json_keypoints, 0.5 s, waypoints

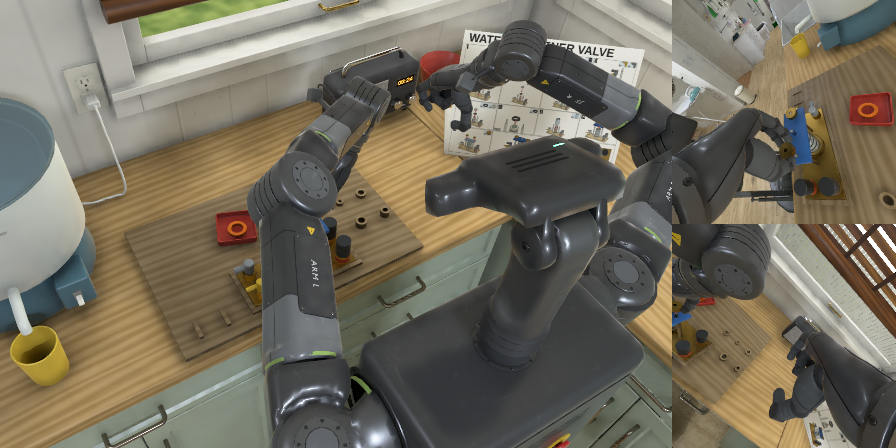R 458 -293 304, 0 1 -100, 98 21 0, 31, tips 16 15 107, 16 78 108, 6 44 74, -10 40 66, -21 39 60. L 472 -35 179, 0 1 -100, 34 -94 -1, 20, tips 15 -29 124, 24 -64 125, 6 -65 125, -10 -43 56, -22 -42 51. Base. Camera -178 337 994, 55 -36 -75, -50 -87 5
{"right": {"points": [458.0, -293.2, 423.6, 432.9, -297.8, 303.6, 483.0, -287.3, 303.6], "thumb": [15.7, 14.9, 107.4], "index": [15.9, 78.2, 107.6], "middle": [6.0, 43.8, 74.2], "ring": [-9.9, 40.3, 65.9], "little": [-21.1, 39.3, 59.7]}, "left": {"points": [473.0, -37.1, 298.9, 479.2, -54.2, 178.6, 465.7, -16.6, 179.2], "thumb": [15.1, -29.2, 124.1], "index": [24.1, -63.6, 125.3], "middle": [6.2, -64.8, 125.4], "ring": [-10.1, -42.8, 55.6], "little": [-22.0, -42.0, 50.7]}, "base": [0.0, 0.0, 0.000]}

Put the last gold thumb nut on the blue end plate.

{"right": {"points": [458.7, -292.1, 423.6, 433.7, -296.7, 303.6, 483.4, -286.2, 303.6], "thumb": [15.5, 15.6, 107.4], "index": [15.6, 77.6, 107.6], "middle": [6.0, 43.8, 74.3], "ring": [-9.9, 40.3, 65.4], "little": [-20.8, 39.3, 59.8]}, "left": {"points": [471.3, -39.7, 288.8, 476.1, -50.3, 168.7, 465.5, -27.4, 168.9], "thumb": [16.1, -42.6, 120.7], "index": [23.0, -57.4, 123.6], "middle": [5.8, -57.4, 122.8], "ring": [-10.6, -42.4, 55.9], "little": [-21.5, -41.7, 50.9]}, "base": [-0.1, 0.0, 0.000]}
